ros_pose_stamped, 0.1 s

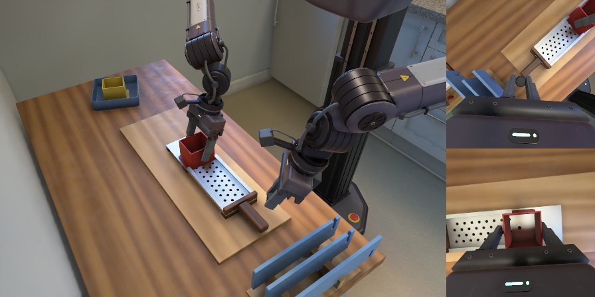R 537 -48 72, 33 -2 -94, -4 -100 1, 80. L 550 261 165, 24 -29 -93, -76 -64 0, 21. Base. Camera 902 566 718, -44 -59 -67, -80 60 0
right_pose: {position: {x: 0.5366, y: -0.0479, z: 0.0717}, orientation: {x: 0.986, y: -0.019, z: 0.168, w: 0.006}}
right_gripper: {position: 0.0795}
left_pose: {position: {x: 0.5500, y: 0.2613, z: 0.1649}, orientation: {x: 0.890, y: -0.414, z: 0.174, w: 0.080}}
left_gripper: {position: 0.0205}
base: {forward: 0.0000, left: 0.0000, turn_left: 0.000}

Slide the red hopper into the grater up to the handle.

right_pose: {position: {x: 0.5370, y: -0.0440, z: 0.0715}, orientation: {x: 0.985, y: -0.019, z: 0.169, w: 0.005}}
left_pose: {position: {x: 0.5500, y: 0.2615, z: 0.1649}, orientation: {x: 0.890, y: -0.414, z: 0.174, w: 0.080}}
left_gripper: {position: 0.0004}
base: {forward: 0.0000, left: -0.0001, turn_left: 0.000}
